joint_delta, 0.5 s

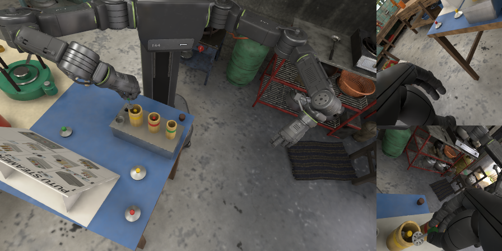R joints 108 63 -91 107 132 -80 -54, 422 -195 255, 0 0 -100, -17 99 0, 4, tips 13 30 105, 20 47 105, 5 47 105, -9 35 48, -18 34 44. L joints 94 52 -93 62 123 -70 -61, 605 319 152, 0 0 -100, -42 91 0, 32, tips 13 -17 105, 20 -62 105, 5 -62 105, -8 -34 56, -18 -33 50. Torso joints 636. Base. Camera 870 -176 805, -48 23 -84, 22 97 14

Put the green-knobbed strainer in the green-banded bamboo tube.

R505481494510471553582496t500508498i499496499m500497498r500500500l501500500 L500500500500500500500499t500500500i500500500m500500500r500500500l500500500 B500500500
